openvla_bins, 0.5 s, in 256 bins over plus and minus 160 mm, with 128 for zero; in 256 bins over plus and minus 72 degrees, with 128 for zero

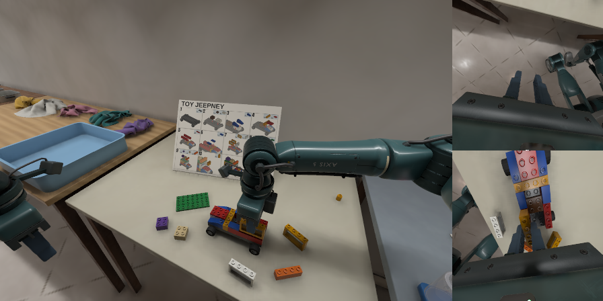R 66 185 456, 2 84 54, 42 -49 76, 14. L -350 187 346, 0 85 53, 89 24 -39, 26. Base. Camera 491, 0 -85 -53

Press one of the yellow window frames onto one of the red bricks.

127 129 129 128 128 128 0 128 128 128 128 128 128 60 128 128 128
